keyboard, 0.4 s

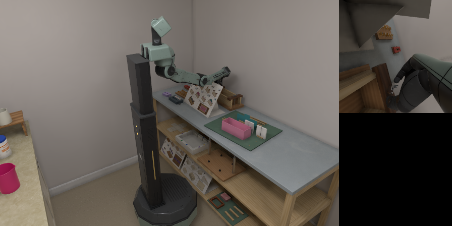R 436 941 2326, 31 85 42, -78 -3 63, 24, tips 19 27 149, 19 86 150, 8 52 89, -13 48 80. Base. Camera 1080, -2 47 88, 100 5 0

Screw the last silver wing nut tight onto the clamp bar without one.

> x8 thumb 0 5 0 index 1 -5 0
